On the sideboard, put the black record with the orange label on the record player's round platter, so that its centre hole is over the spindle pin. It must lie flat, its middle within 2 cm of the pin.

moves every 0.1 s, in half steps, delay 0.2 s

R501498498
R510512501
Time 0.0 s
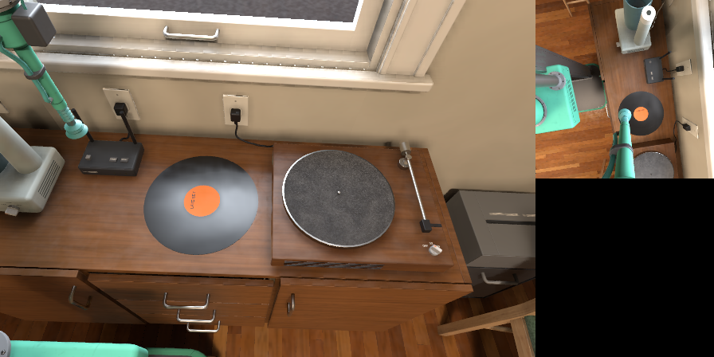C556 R428601336500600500503500600040e422513240

R523536508
R536558513
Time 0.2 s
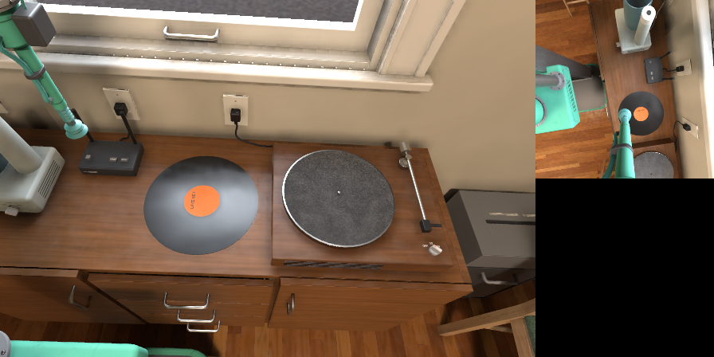C556 R428601336500600500503500600040e422513240

R545572518
R547580518
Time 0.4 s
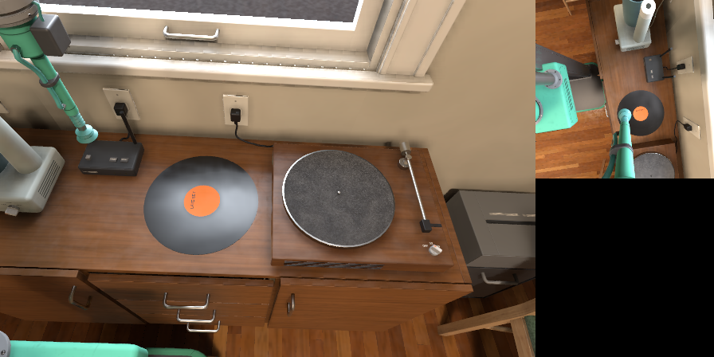C556 R432608337500600499503501600040e423514244

R547582518
R547580518
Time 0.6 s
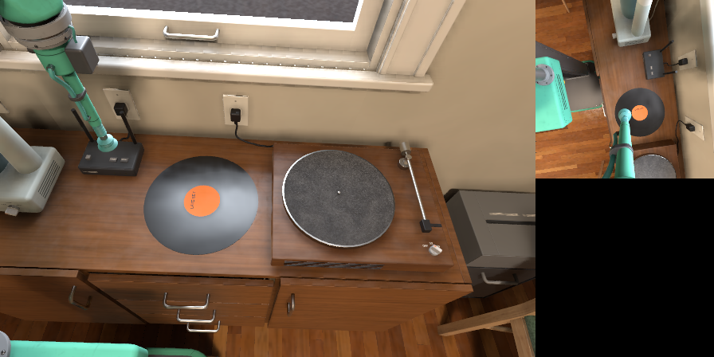C556 R437617340500600499503501600040e424516248

R547582518
R545584518
